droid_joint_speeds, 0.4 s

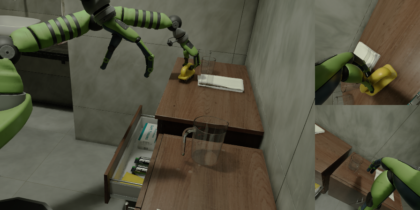R joints -32 31 16 93 -59 57 72, 582 96 854, 0 0 -100, 100 0 0, 118, tips 15 -28 141, 23 110 144, 6 110 144. L joints 48 57 44 39 -54 49 -44, 737 759 655, -5 43 -90, -96 21 16, 22, tips 14 -23 147, 23 -60 144, 6 -61 143. Torso joints 497. Camera 804 -679 1169, -13 87 -47, 98 18 7

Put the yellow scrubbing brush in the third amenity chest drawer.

[0.00, 0.00, 0.00, 0.00, 0.00, 0.00, 0.00, 0.00, 0.000, 0.000, 0.000, 0.000, 0.000, 0.000, 0.000, 0.000, 0.000, 0.46, -0.39, 0.26, 0.73, 0.02, -0.11, 0.00, 0.96, 0.000, 0.000, 0.000, 0.000, 0.000, 0.000, 0.000, 0.000, 0.000, 0.001]
